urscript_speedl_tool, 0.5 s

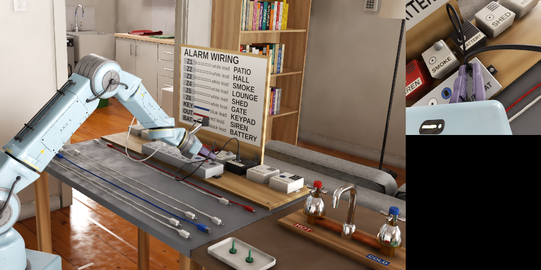R 49 487 1450, 84 50 21, 24 0 -97, 11. Base. Camera 1344, 1 28 96, 100 -4 0

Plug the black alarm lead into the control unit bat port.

speedl(in_tool([-0.020, 0.001, 0.009, 0.00, 0.00, 0.00]), a=5)
rq_move(255)
set_base([0.000, 0.000, 0.000])
